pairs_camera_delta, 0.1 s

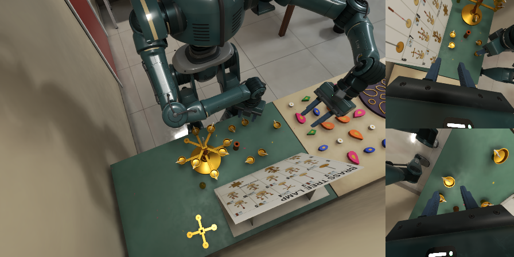R 241 -53 928, 9 44 89, 92 31 -25, 50. L 409 -36 725, -41 60 69, -42 -79 44, 41. Base. Camera 913, -9 -44 -89

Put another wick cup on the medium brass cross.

R: position x=+2 y=+4 z=+11 rotation rx=+0.0 ry=+0.2 rz=+0.4 | L: position x=+0 y=+0 z=+0
